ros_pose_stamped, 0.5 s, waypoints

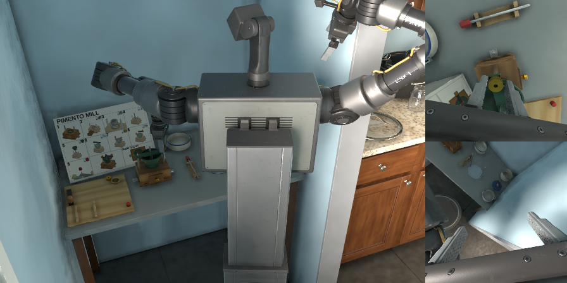R 217 -225 714, 52 20 -83, 85 -22 48, 110. L 445 399 148, 0 0 -100, -100 7 0, 31. Base. Camera -1101 55 1201, 83 6 -55, 6 -100 -3
right_pose: {position: {x: 0.2172, y: -0.2253, z: 0.7142}, orientation: {x: 0.732, y: 0.616, z: 0.275, w: 0.094}}
right_gripper: {position: 0.1100}
left_pose: {position: {x: 0.4455, y: 0.3992, z: 0.1476}, orientation: {x: 0.682, y: -0.731, z: -0.002, w: 0.001}}
left_gripper: {position: 0.0314}
base: {forward: 0.0000, left: 0.0000, turn_left: 0.000}

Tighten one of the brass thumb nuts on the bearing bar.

right_pose: {position: {x: 0.2171, y: -0.2255, z: 0.7143}, orientation: {x: 0.732, y: 0.616, z: 0.275, w: 0.094}}
left_pose: {position: {x: 0.4457, y: 0.3989, z: 0.1475}, orientation: {x: 0.968, y: -0.249, z: 0.000, w: 0.000}}
base: {forward: -0.0001, left: 0.0000, turn_left: 0.000}
